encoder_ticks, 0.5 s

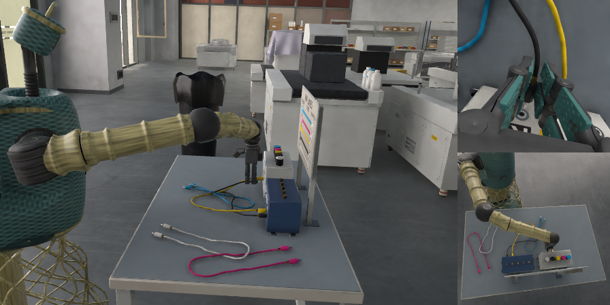R joints 102 7 64 65 111 74 -107, 897 97 59, 2 -1 -100, 34 94 0, 13. Torso joints 587. Base. Camera 265 -1497 726, 30 91 -30, 95 -30 3
3212,2124,2780,2788,3307,2886,830,13,587,0,0,2048

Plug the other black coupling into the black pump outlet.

3205,2121,2785,2762,3315,2895,814,0,587,0,0,2048
